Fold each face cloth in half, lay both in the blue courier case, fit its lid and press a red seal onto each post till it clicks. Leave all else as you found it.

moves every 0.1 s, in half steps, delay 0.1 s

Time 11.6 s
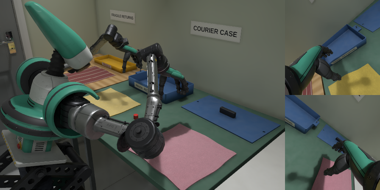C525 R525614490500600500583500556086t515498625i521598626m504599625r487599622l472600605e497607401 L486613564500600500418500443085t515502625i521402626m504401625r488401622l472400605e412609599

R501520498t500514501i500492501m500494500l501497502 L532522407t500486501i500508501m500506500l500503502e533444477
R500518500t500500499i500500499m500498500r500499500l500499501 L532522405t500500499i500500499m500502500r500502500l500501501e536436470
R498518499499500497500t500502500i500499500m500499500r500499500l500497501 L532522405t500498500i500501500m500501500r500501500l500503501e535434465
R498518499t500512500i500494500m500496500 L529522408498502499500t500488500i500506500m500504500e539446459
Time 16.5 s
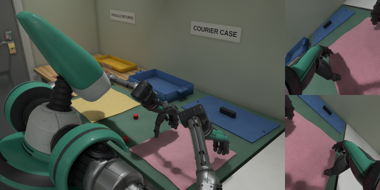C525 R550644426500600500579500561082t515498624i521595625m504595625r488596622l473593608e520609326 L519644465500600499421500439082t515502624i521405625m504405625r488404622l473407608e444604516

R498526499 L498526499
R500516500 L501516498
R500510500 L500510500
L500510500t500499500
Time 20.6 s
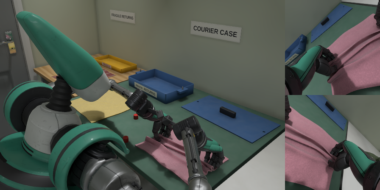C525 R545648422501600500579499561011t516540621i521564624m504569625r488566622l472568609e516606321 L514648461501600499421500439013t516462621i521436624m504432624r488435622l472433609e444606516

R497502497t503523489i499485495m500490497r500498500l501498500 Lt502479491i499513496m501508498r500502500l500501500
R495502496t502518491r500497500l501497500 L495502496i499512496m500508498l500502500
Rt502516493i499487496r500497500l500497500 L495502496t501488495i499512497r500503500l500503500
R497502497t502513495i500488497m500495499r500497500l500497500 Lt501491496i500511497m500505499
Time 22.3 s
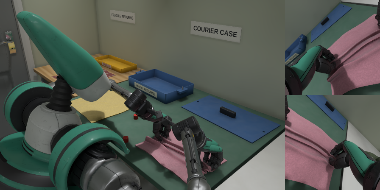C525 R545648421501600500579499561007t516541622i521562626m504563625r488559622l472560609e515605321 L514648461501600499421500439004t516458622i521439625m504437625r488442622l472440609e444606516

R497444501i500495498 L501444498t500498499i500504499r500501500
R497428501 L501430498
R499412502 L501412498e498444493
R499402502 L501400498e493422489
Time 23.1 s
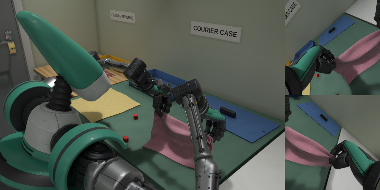C525 R544615422501600500579499561006t516540622i521561625m504562625r488557622l472559609e525607332 L514615460500600500421500439003t516458622i521440625m504440624r488443622l473441609e442581511

R499408502e534484554 L500408500e486444478
R498436499e526490543 L500434500e494470485
R500468500500500500500 L500468500e498488493
hold
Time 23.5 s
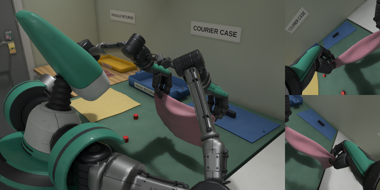C525 R544599421500600500579500561006t516540622i521561625m504562625r488557622l472559609e530604340 L514599460500600500421500439003t516458622i521440625m504440624r488443622l473441609e440573508

hold
hold
hold
hold
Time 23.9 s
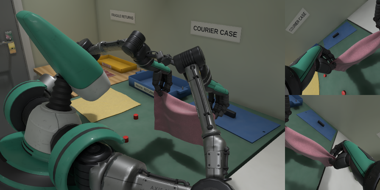C525 R544599422500600500579500561006t516540622i521561625m504562625r488557622l472559609e530604340 L514599460500600500421500439003t516458622i521440625m504440624r488443622l473441609e440573508

hold
hold
hold
hold
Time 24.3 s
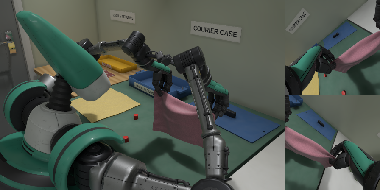C525 R544599422500600500579500561006t516540622i521561625m504562625r488557622l472559609e530604340 L514599460500600500421500439003t516458622i521440625m504440624r488443622l473441609e440573508

hold
hold
hold
hold
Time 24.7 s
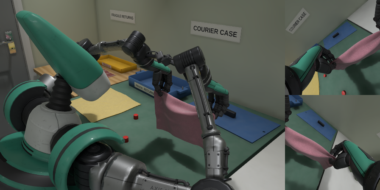C525 R544599422500600500579500561006t516540622i521561625m504562625r488557622l472559609e530604340 L514599460500600500421500439003t516458622i521440625m504440624r488443622l473441609e440573508

hold
hold
hold
hold
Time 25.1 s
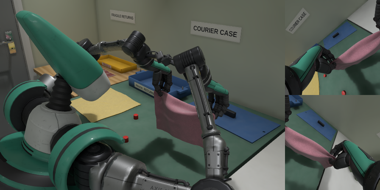C525 R544599422500600500579500561006t516540622i521561625m504562625r488557622l472559609e530604340 L514599460500600500421500439003t516458622i521440625m504440624r488443622l473441609e440573508

hold
hold
hold
hold
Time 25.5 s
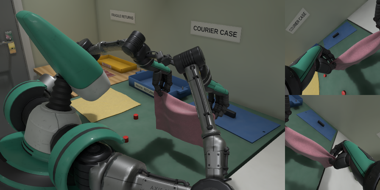C525 R544599422500600500579500561006t516540622i521561625m504562625r488557622l472559609e530604340 L514599460500600500421500439003t516458622i521440625m504440624r488443622l473441609e440573508

hold
hold
hold
hold
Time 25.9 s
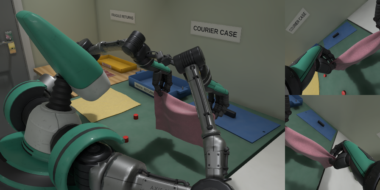C525 R544599422500600500579500561006t516540622i521561625m504562625r488557622l472559609e530604340 L514599460500600500421500439003t516458622i521440625m504440624r488443622l473441609e440573508

hold
B500502500
B500510500
B500522500
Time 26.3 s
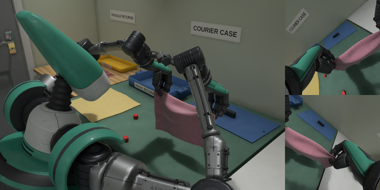C525 R544599422500600500579500561006t516540622i521561625m504562625r488557622l472559609e529604341 L514599460500600500421500439003t516458622i521440625m504440624r488443622l473441609e439573509

B500536501
B499547501
B499557501
B500563501
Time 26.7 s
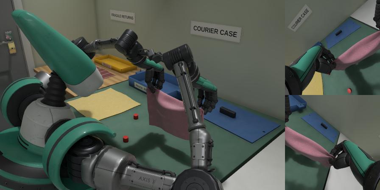C525 R534599434500600500579500561006t516540622i521561625m504562625r488557622l472559609e518604355 L504599472500600500421500438003t516458622i521440625m504440624r488443622l473441609e427573523

B500568502
B500569502
B499568501
B500563501
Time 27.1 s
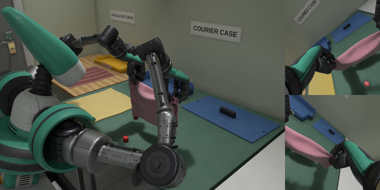C525 R517599456500600500579500562006t516540622i521561625m504562625r488557622l472559609e501604377 L486599494500600500422500438003t516458622i521440625m504440624r488443622l473441609e410573544

B499556501
B500547501
B500536501
B500523501
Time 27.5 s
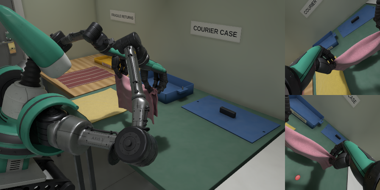C525 R503599473500600500579500562006t516540622i521561625m504562625r488557622l472559609e489604392 L472599511500600500422500438003t516458622i521440625m504440624r488443622l473441609e397573559

hold
hold
hold
hold
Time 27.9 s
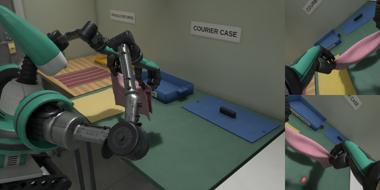C525 R500599476500600500579500562006t516540622i521561625m504562625r488557622l472559609e487604394 L469599514500600500422500438003t516458622i521440625m504440624r488443622l473441609e395573561

hold
hold
hold
hold
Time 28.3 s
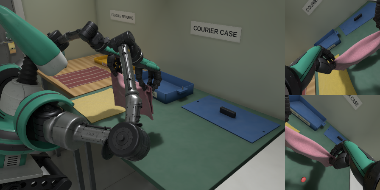C525 R500599476500600500579500562006t516540622i521561625m504562625r488557622l472559609e487604394 L469599514500600500422500438003t516458622i521440625m504440624r488443622l473441609e395573561

hold
hold
hold
hold
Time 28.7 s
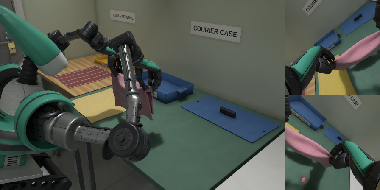C525 R500599476500600500579500562006t516540622i521561625m504562625r488557622l472559609e487604394 L470599514500600500422500438003t516458622i521440625m504440624r488443622l473441609e395573561

hold
hold
hold
hold
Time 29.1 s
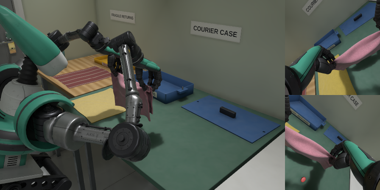C525 R500599475500600500579500562006t516540622i521561625m504562625r488557622l472559609e487604394 L470599514500600500422500438003t516458622i521440625m504440624r488443622l473441609e395573561

hold
hold
hold
hold
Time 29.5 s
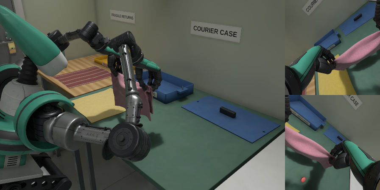C525 R500599475500600500579500562006t516540622i521561625m504562625r488557622l472559609e487604394 L470599514500600500422500438003t516458622i521440625m504440624r488443622l473441609e395573561

hold
hold
hold
hold
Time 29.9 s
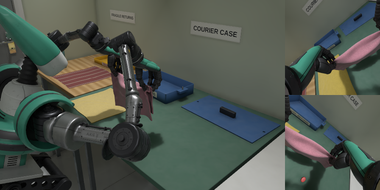C525 R500599475500600500579500562006t516540622i521561625m504562625r488557622l472559609e487604394 L470599514500600500422500438003t516458622i521440625m504440624r488443622l473441609e395573561

hold
hold
R504500512501500498500 L504500512501500498500
R512500527503500497500 L511500529503500497500
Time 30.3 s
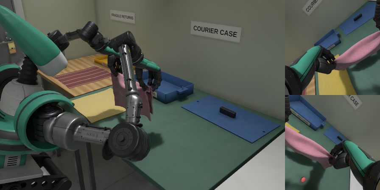C525 R501599476500600500579500562006t516540622i521561625m504562625r488557622l472559609e487604395 L470599514501600500422500438003t516458622i521440625m504440624r488443622l473441609e395573561

R522502554507500492500 L524502555506500494500
R532502574508500488500 L533502577508500490500
R537502589509502486500 L539502591509502486500
R540502594511502487500 L539502598511502485500e473518531
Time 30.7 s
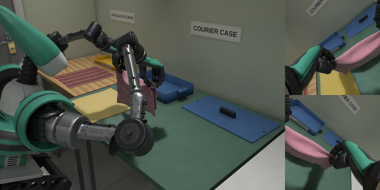C525 R507599490507600505579492561006t516540622i521561625m504562625r488557622l472559609e492605405 L476600528507600505422508438003t516458622i521440625m504440624r488443622l473441609e391576566

R541504596511502487500 L540504598511500485500e474516527
R542504595511500485500 L541504596511500485500e477516524
R542502595511500485500 L541502596511500485500e480520523
R542502595511500485500 L541502596511502485500e485522520
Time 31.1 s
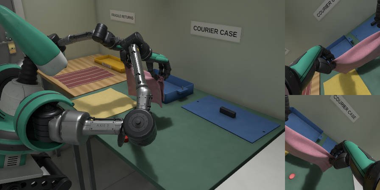C525 R516600509516598512578480560006t516541622i521561625m504562625r488557622l472559609e495606418 L485600548516598512423520440003t516458622i521440625m504440624r488443622l473441609e387580571

R541506596511502485500 L540504598511500485500e483522519
R541504596512502483500 L541504596511500485500e488518517
R541502596514502484500e499502559 L541504596511500485500e492520512
R542502595514500484500 L541504596511502485500
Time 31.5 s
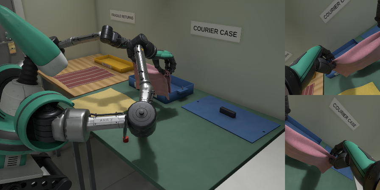C525 R524601529525595518576469557006t516541622i521561625m504562625r488557622l472559609e496607432 L494601568525595519425532442003t516458622i521440625m504440624r488443622l473441609e385584574

R542500595511500485500 L541500596511502485500
R542506595511502485500 L541504596511500485500
R541504596511502485500 L543504597511500485500
R541506596511502485500 L543504597511500485500e511516498
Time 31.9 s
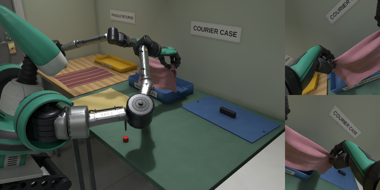C525 R533602548534591525573458554006t515541622i521561625m504562625r488557622l472559609e493607446 L503602588534590526428543446003t516458622i521440625m504440624r488443622l473441609e386589575

R542504595512500483500 L541504596511502485500
R542504595514500484500e472492575 L541502596511502485500
R542504593513500486500e465486579 L542504595510502484500
R541510590511502485500e456486580 L541510590510500484500
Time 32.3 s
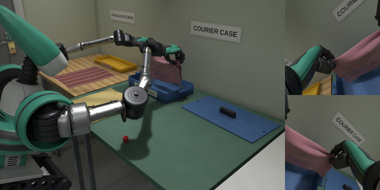C525 R542603568542585531568447551006t515541622i521561625m504562625r488557622l472559609e487605462 L512603607543585531431553450003t516458622i521440625m504440624r488443622l473441609e391592573

R539530572 L539530572508500490500
R535550552 L535552552
R528566529 L528564529
R517574512502500501500 L517570512500500500500
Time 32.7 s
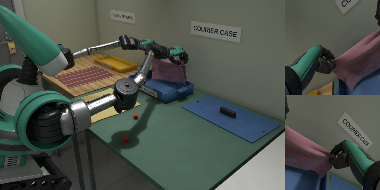C525 R548610579546583533566444549006t515541622i521561625m504562625r488557622l472559609e481604472 L519610619546582534433557452003t516458622i521440625m504440624r488443622l473441609e398596569

R504572501499500504500 L504570499497500503500
R494568494496500507500 L494566494494500506500
R485560489492500510500 L485562489492498510500
R481558483492500512500 L480560485492500512500e484510516
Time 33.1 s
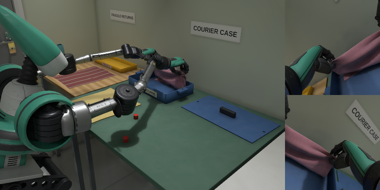C525 R549624579543585532568447550006t515541622i521561625m504562625r488557622l472559609e480610474 L519624619543585532432553450003t516458622i521440625m504440624r488443622l473441609e400603568

R475554479489500515500 L475554481489500515500
R474552476488500517500 L470550481486500516500
R470544475487500519500 L467546478485500518500
R467542472485500518500e513508481 L465540478485500518500
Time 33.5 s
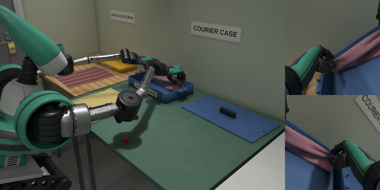C525 R543637574532592524574460554006t515540622i521561625m504562625r488557622l472559609e483616469 L513637615532592524426540446003t516458622i521440625m504440624r488443622l473441609e395605572

R464530471485500518500 L462530474485500518500
R462524470487500519500 L462524470487500519500
R460520469487500519500 L460520469487500519500
R462520470487500519500 L462518470487500519500
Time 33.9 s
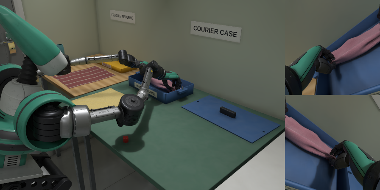C525 R535643568521597515578474557006t515540623i521560625m504561624r488557622l472559609e485618465 L505643609520597515422526443003t516459622i521440625m504440624r488443622l473441609e391605575

R468514476489500515500t500499500i499500500m500501500r500503500l500503500 L468514476489500515500t499502501i499500500m500498501r500497500l499497500
R478508484492500512500t500491501i500506501m500506501r500509500l500509500 L476510483492500510500t499511502i500494501m500493501r500491500l499491500
R488504492t500485502i500509501m500509501r500512500 L486504491t499517502i500490501m500490501r500488500l500491500
Rt500485502i500509501l500509500 Lt499515501i500490500l500491500
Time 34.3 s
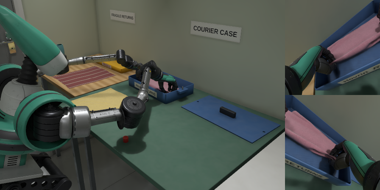C525 R529645565513599510580484558019t515532624i521565625m504566625r488565622l472566609e486619463 L499645605513599510421517442018t515468624i521435625m504434625r488436622l472434609e388605576

R498500499t500491501i500505500r500506500l500507500 Li500494500r500494500l500493500
Li500498500
Rl500502500
hold
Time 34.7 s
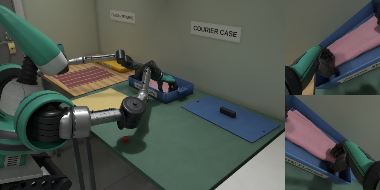C525 R529645564512599510580484558032t515523625i521570625m504570625r488571622l472573609e486619463 L499645605513599510421516442032t515477624i521429625m504430625r488430622l472427609e388605576

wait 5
R498486499 L498488499
R498472499 L498474499
R496450499 L496450499e500474500
R493436496 L492434493e496466501
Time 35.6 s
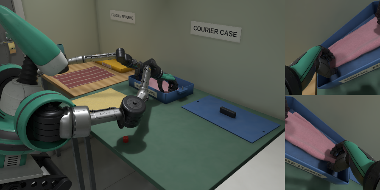C525 R529641564512599510580484558032t515523625i521570625m504570625r488571622l472573609e486617463 L499641605513599510421516442032t515477624i521430625m504430625r488430622l472427609e388603576

R479424482 L479424482e481464506
R462422468 L462424468497500501500e464468513
R445426456 L445428456e449466519
R433436450497500501500t500498500i500502500m500502500r500502500l500502500 L433436450t500503500i500497500m500497500r500497500l500497500
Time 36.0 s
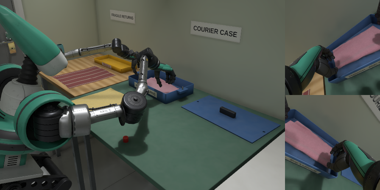C525 R522626559513599510580484558032t515523625i521570625m504570625r488571622l472573609e488612460 L492626599513599509421516441032t515477624i521430625m504430625r488430622l472427609e382596579

R420452449497500503500t500492500i500508500m500508500r500508500l500508500e516486465 L421450446497500503500t500509500i500492500m500492500r500491500l501492500
R413468451496500505500t500487500i500513500m500513500r500512500l501510500 L412468447496500505500t500514500i500487500m500486500r500488500l501487500
R406486453494498506500t500483500i500516500m500516500r500516500l500516499 L405486449496500507500t500517500i500484500m500483500r500486500l501487500
R402496454493498508500t500482500i500517500m500517500r500516500l500516497 L400498451493500508500t500517500i500483500m500483500r500483500l500487498
